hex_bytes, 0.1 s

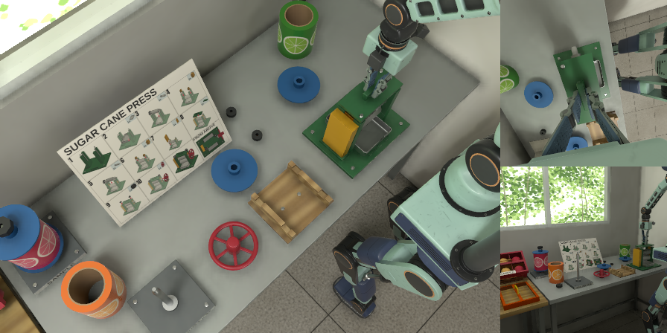R 304 979 653, 1 100 0, 68 -1 -73, 14. Base. Camera 1982, 0 91 41, 100 1 0

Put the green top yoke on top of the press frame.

8007FF821800800800F37800800800
